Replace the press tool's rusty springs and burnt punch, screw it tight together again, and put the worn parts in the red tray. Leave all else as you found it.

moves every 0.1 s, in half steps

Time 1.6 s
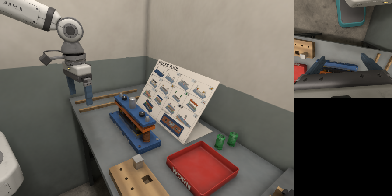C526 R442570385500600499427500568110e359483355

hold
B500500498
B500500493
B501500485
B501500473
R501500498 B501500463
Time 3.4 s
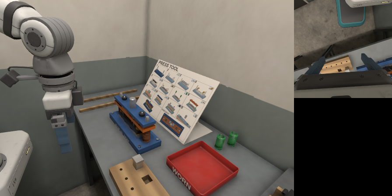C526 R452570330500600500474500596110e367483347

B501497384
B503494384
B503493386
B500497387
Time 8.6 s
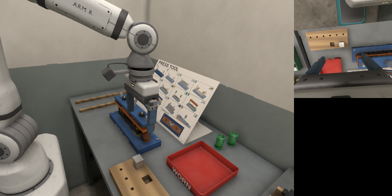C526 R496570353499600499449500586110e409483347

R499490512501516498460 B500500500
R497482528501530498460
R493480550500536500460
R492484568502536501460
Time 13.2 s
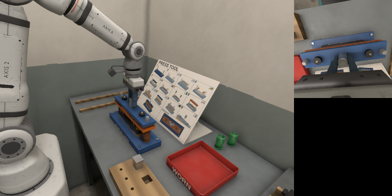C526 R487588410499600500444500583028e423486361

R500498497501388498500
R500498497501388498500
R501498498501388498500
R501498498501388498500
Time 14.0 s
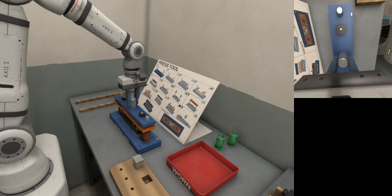C526 R487588410500600499422499437028e422486361

R501498498503388500500
R501498498503388500500
R501498498503388500500
R501498498501386498500
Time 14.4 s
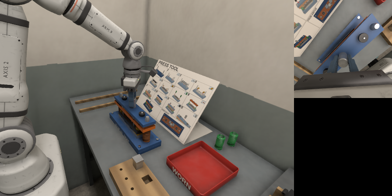C526 R487588410500600499493499400028e422485361

R501498498503394500500
R501498498503434500500
R501498498503474500500
hold
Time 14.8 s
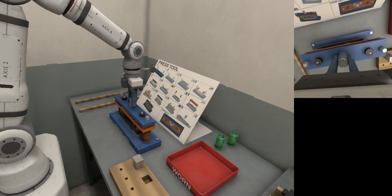C526 R487588410500600499543499410028e422485361

hold
R501498498503502500510
hold
hold
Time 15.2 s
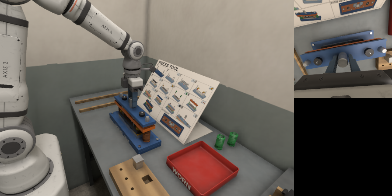C526 R487588410500600500543500410038e422485361

hold
R500500503500508500500
R500500500500546500500
R500500500500588500500
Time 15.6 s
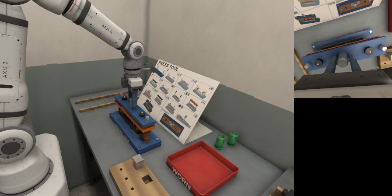C526 R487588410500600500530500405038e422485361

R500500500500610500500
R500500500500614503500
R500500500500614503500
R500500500500614500500
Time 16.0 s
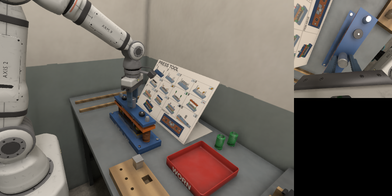C526 R487588410500600500451500413038e422485361

R499498502500614500500
R499498502500614500500
R500500500500614500500
R500500500500614500500
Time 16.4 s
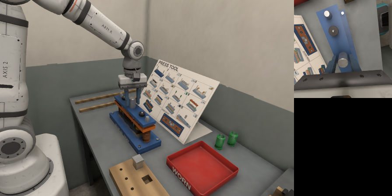C526 R487588410501600500402500478038e422485361

R498500499502614501500
R500498500502614501500
R500500500500614503500
R500500500499614502500
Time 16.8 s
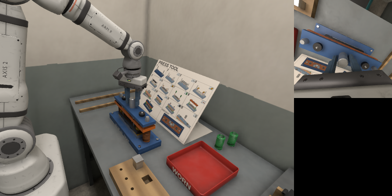C526 R487587410500600500418500558038e422485361

R500500500500614500500
R500498500500614500500
R498498499502614501500
R500500500502614501500
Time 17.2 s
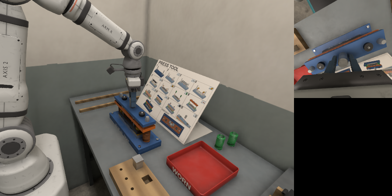C526 R487587410500600500488500599038e422485361

R500500500500614500500
R500500500500614500500
R500500500500614500500
R500498500502614501500
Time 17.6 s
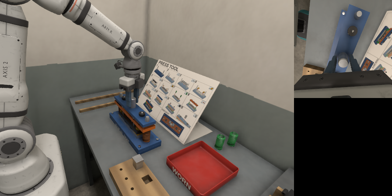C526 R487587410500600500566500575038e422485361

R500498500502614501500
R500500500500614500500
R500500500500614500500
R500500500502614501500
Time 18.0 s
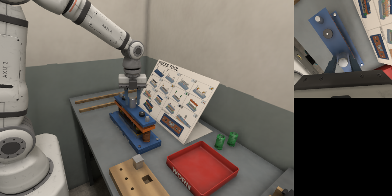C526 R487587410500600500599500512038e422485361

R500498500502614501500
R498500499500606500500
R500500500500568500500
R500500500500526500500
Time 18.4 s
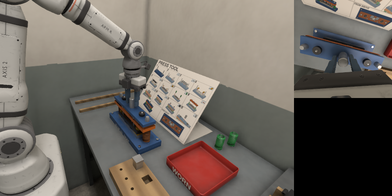C526 R487587410500600500577500436038e422485361

hold
hold
R500500500500500500462
hold
hold
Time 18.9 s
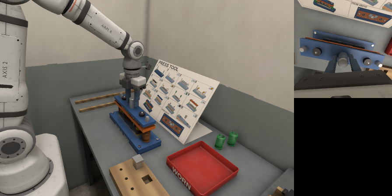C526 R487587410500600500575500434033e422485361

hold
hold
hold
R500498500500492500500
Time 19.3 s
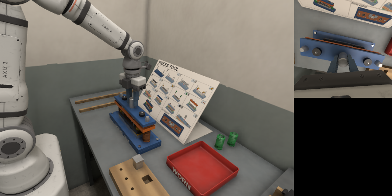C526 R487587410500600500576500434027e422485361

R500498500500454500500
R500498500500412500500
R500498500500390500500
R500498500498386499500
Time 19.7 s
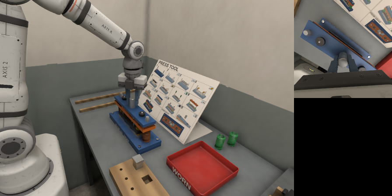C526 R487587410500600500598500482027e422485361

R500498500498386499500
R500498500498386499500
R500498500500386497500
R500498500500386497500
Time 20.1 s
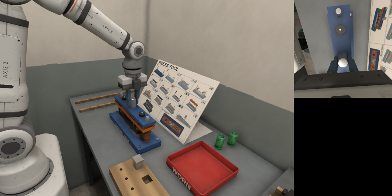C526 R487587410499600500579500561027e422485361

R500498500500384497500
R500498500500384497500
R500498500501386498500
R500498500501386498500
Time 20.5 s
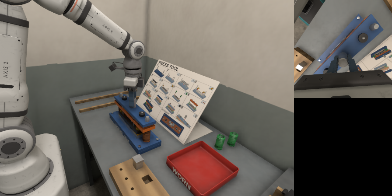C526 R487587410499600500507500600027e422485361

R500498500501386498500
R500498500501386498500
R500498500501386498500
R500498500501386498500
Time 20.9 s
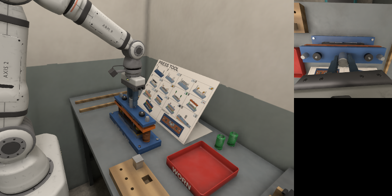C526 R487587410499600499431500572027e422485361

R500498500501386498500
R500498500501386498500
R500498500501386498500
R500498500501386498500
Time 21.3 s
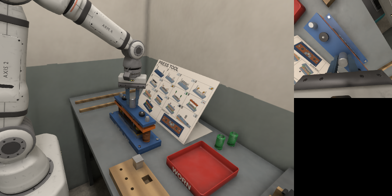C526 R487587410500600499400500497027e422485361

R500498500503386500500
R500498500503386500500
R500498500501386498500
R500498500501386498500
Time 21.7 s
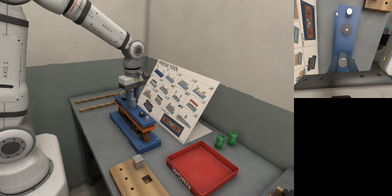C526 R487587410500600499435499424027e422485361

R500498500501386498500
R500498500501386498500
R500498500501386498500
R500498500501394498500
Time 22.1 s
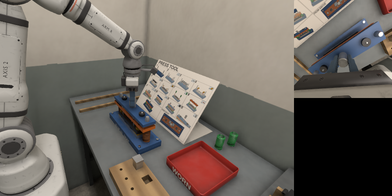C526 R487587410500600499513499401027e422485361

R500498500501432498500
R500498500503474500500
hold
hold
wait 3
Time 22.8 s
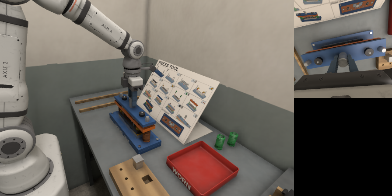C526 R487587410500600500542500409027e422485361

hold
hold
R500496500500500500511
hold
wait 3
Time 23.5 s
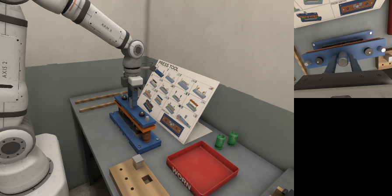C526 R487586410500600500542500409038e422485361

hold
R498500499500524500500
R498500499502568501500
R500500500502602501500
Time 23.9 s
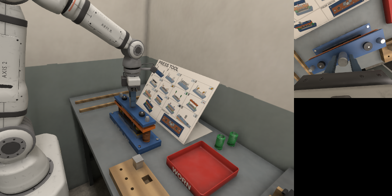C526 R487587410500600500511500401038e421485361

R500500500500614500500
R500500500500614500500
R500500500500614500500
R500500500499614502500
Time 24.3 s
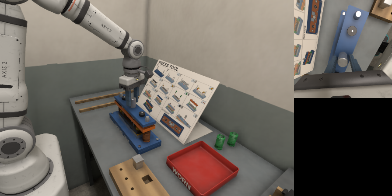C526 R487587410500600500434500425038e421485361

R500500500500614503500
R500500500502614501500
R501500498500614500500
R500500500500614500500
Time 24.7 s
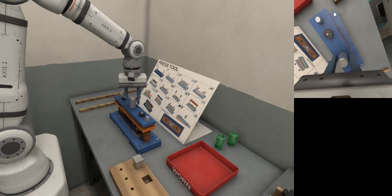C526 R487587410500600500400500499038e422485361

R500500500500614500500
R498498499500614500500
R498498499500614503500
R500500500500614503500
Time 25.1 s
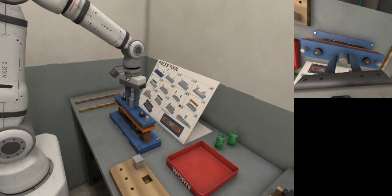C526 R487587410500600500433500574038e422485361

R502500501500614500500
R500500500500614500500
R498500499500614500500
R500500500502614501500
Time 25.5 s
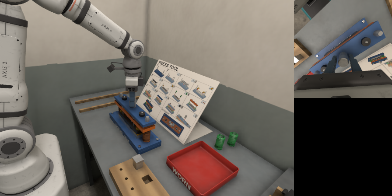C526 R487587410500600500510500600038e422485361

R500500500502614501500
R500500500500614500500
R500500500500614500500
R500500500500614500500
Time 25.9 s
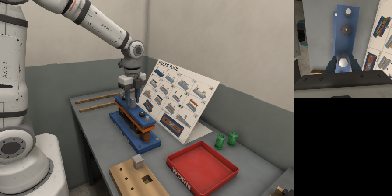C526 R487587410500600500580500559038e422485361

R500498500502614501500
R500498500502614501500
R500500500500614500500
R500500500499614502500
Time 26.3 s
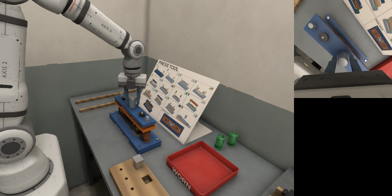C526 R487587410500600500600500490038e422485361

R500500500500614500500
R500500500500588500500
R498500499500544500500
R500500500
